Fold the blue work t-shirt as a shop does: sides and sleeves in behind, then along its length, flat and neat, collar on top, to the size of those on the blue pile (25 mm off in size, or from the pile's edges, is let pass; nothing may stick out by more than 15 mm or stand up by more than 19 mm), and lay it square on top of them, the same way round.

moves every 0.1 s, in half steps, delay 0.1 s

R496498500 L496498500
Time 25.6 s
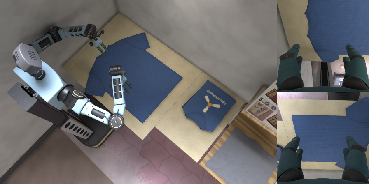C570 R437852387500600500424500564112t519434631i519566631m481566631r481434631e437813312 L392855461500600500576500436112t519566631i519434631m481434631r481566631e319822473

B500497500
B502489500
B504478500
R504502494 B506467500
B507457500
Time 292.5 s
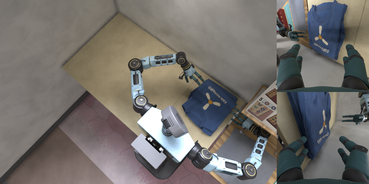C570 R632897340438535570477406527079t519453631i519548631m481549631r481452631e620851245 L564871395549574454446567551112t519566631i519434631m481434631r481566631e462838411

R512516516488500488500t500511500i500489500m500489500r500511500e502508522
R512514516488500488500t500504500i500490500m500489500r500511500
R512514516486500488500t500505500i500495500m500495500r500505500
R510514516486502488500i500496500m500495500r500505500
R510516516488502488500t500509498i500488498m500489498r500511498
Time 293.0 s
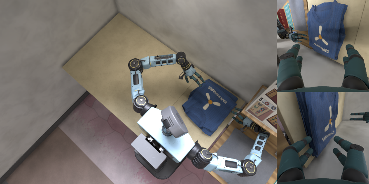C570 R635900343441546566469411534055t519465631i519535631m481535631r481465631e620852249 L564871395549574454446567551112t519566631i519434631m481434631r481566631e462838411

R510516516488502488500t500501500i500498500m500498500r500502500
R510516516488500488500
R506516516486500488500t500497501
R506516518486500486500m500502500
R504516520486500486500
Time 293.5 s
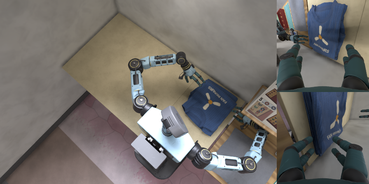C570 R637904346445556562463417542049t519467631i519532631m481533631r481468631e621852254 L564871395549574454446567551112t519566631i519434631m481434631r481566631e462838411

R502516522486500486500
R502516522486500488500
R500514522488500488500
R500514520490500490500
R496516518492500490500
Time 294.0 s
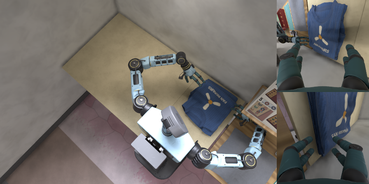C570 R638908350450566556456425549050t519467631i519533631m481533631r481467631e622851259 L564871395549574454446567551112t519566631i519434631m481434631r481566631e462838411

R494516516494500494500
R494514514494500494500
R492514514
R492514512
R490514512
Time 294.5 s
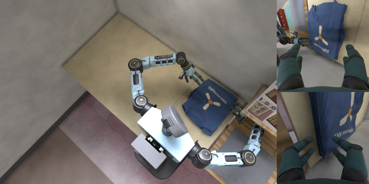C570 R637911353453570553453429552050t519467631i519533631m481533631r481467631e622852263 L564871395549574454446567551112t519566631i519434631m481434631r481566631e462838411

R488512510
R490508508
hold
hold
hold
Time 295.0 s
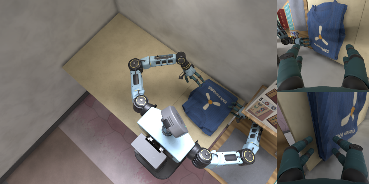C570 R636913355453570553453429552050t519467631i519533631m481533631r481467631e621853264 L564871395549574454446567551112t519566631i519434631m481434631r481566631e462838411

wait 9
R494498502498498500500
R490496506498496500500
R486496508500494500500
R484494510500492498500
R484494510500492498500
R484494510500492500500t500505500i500495500m500495500r500505500
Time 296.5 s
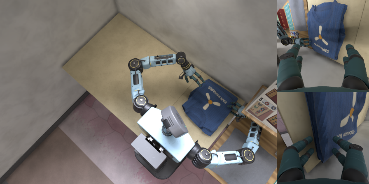C570 R635913357452571552452429552050t519467631i519533631m481533631r481467631e621853266 L564871395549574454446567551112t519566631i519434631m481434631r481566631e462838411

R488496506500494500500
R494496502t500505500i500495500m500495500r500505500
R498496498t500506500i500494500m500495500r500506500
Rt500506500i500494500m500495500r500506500
R500496496t500506500i500494500m500495500r500506500
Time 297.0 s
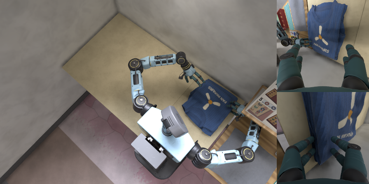C570 R633912358450571550450429550040t519472631i519528631m481528631r481472631e621853267 L564871395549574454446567551112t519566631i519434631m481434631r481566631e462838411

R500496498t500506500i500494500m500495500r500506500
R500496498t500506500i500494500m500495500r500506500
R500496498t500506500i500494500m500495500r500506500
Rt500506500i500494500m500495500r500506500
Rt500506500i500494500m500495500r500506500
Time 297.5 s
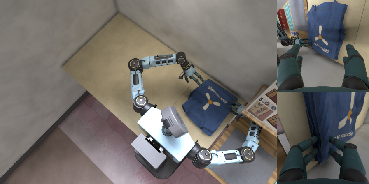C570 R633912358450571550449429550022t519481632i519519631m481521631r481480631e621853267 L564871395549574454446567551112t519566631i519434631m481434631r481566631e462838411

R498496498t500506500i500494500m500495500r500506500
Rt500507500i500494500m500495500r500506500
Rt500507499i500493499m500494499r500506499
R500498498t500507499i500493499r500507499
Rt500507499i500493499m500494499r500506499
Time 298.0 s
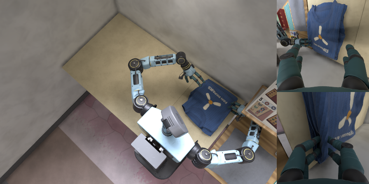C570 R633912358450571550449429550008t519489632i519513632m481515631r481488632e621853267 L564871395549574454446567551112t519566631i519434631m481434631r481566631e462838411

Rt500507499i500493499m500495500r500506500
R498498498t500502499i500497499r500506500
Rm500494499r500506499
Rm500492499r500508499
Rr500508499
Rt500509496i500486494m500487494r500513494
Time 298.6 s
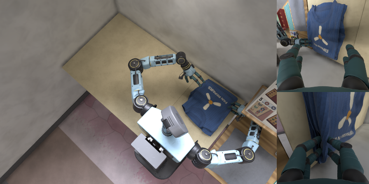C570 R633911357450571550449429550007t519490632i519513633m481514632r481492633e621853267 L564871395549574454446567551112t519566631i519434631m481434631r481566631e462838411

Rt500522489i500468482m500469482r500530480
Rt500531480i500456466m500456466r500542463
Rt500533477i500454461m500454461r500544459
hold
Rr500543460
hold
R500500496
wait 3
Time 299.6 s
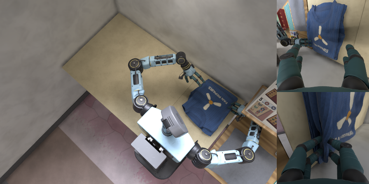C570 R633912357450571550450429550003t519492631i519511632m481512632r481495632e621853267 L564871395549574454446567551112t519566631i519434631m481434631r481566631e462838411

R498498498
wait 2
R502498502
R504498506500498500500
R506498512
R506500514
R508500514
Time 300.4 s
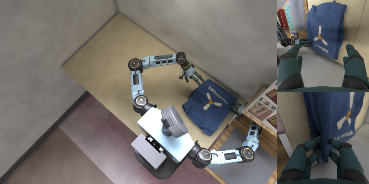C570 R634911358449571549449429549003t519492631i519511632m481512632r481495632e621853269 L564871395549574454446567551112t519566631i519434631m481434631r481566631e462838411

R508498514
R508498514
R508498514
R508498514500498500500
R508498512
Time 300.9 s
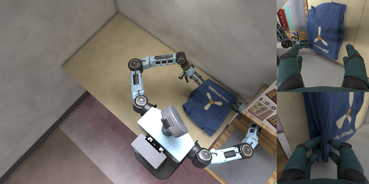C570 R636911361449571549449429549003t519492631i519511632m481512632r481495632e620853274 L564871395549574454446567551112t519566631i519434631m481434631r481566631e462838411

hold
R502500504
hold
hold
hold
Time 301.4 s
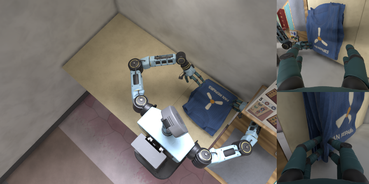C570 R637911363448570549449429549003t519492631i519511632m481512632r481495632e620853277 L564871395549574454446567551112t519566631i519434631m481434631r481566631e462838411

hold
hold
hold
hold
hold
hold
hold
hold
hold
hold
hold
hold
hold
R498498500
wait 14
L496512502494500494500
L494524504488500488500
L492534506484500482500
L492536508482498480500
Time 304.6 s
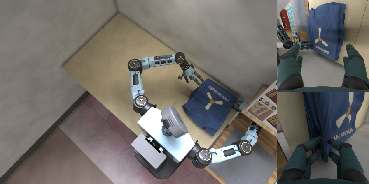C570 R637911363448571549449429549003t519492631i519511632m481512632r481495632e619853277 L564873395551571451448570549112t519566631i519434631m481434631r481566631e461839411

L492536508482498480500
L494536506482498480500
L494534504482498482500
L494534504484498482500
L496532504484498482500
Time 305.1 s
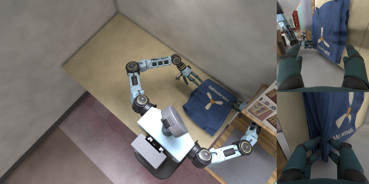C570 R637911363448571549449429549003t519492631i519511632m481512632r481495632e619853277 L563880397560557444458582539112t519566631i519434631m481434631r481566631e456845409

L496532504484498482500
L496530504486498484500
L496528502486498484500
L498526502488498484500
L498526502488498486500
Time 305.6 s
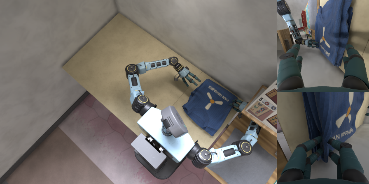C570 R637911363448571549449429549003t519492631i519511632m481512632r481495632e619853277 L563886398566544439468590529112t519566631i519434631m481434631r481566631e454851407

L500526502488498486500
L500526502488496486500e506522492
L502524502488496486500
L502522500488496486500
L504520500490496488500
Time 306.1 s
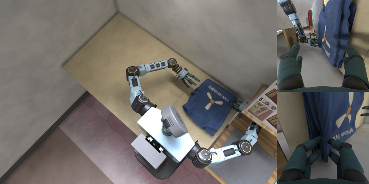C570 R637911363448571549449429549003t519492631i519511632m481512632r481495632e619853278 L563891398571532437476595521112t519566631i519434631m481434631r481566631e454856405

L504518500490496490500
L504512500494498492500
hold
L500502498
hold
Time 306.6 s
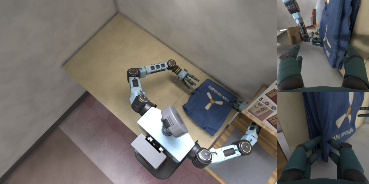C570 R637911363448571549449429549003t519492631i519511632m481512632r481495632e619853278 L564894399574524437482597516112t519566631i519434631m481434631r481566631e456860403

L498500498
hold
L498500496
L500500488498500500500e500510496
L500500478498500498500e496516492
L500502470e496522488
L502504468498500496500
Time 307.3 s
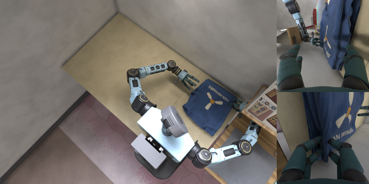C570 R637911363448571549449429549003t519492631i519511632m481512632r481495632e619853278 L564894397574524437482597515112t519566631i519434631m481434631r481566631e455861403

L504504468
L506506470498500496500
L508506472
L510510474498500498500
L512510476498500498500
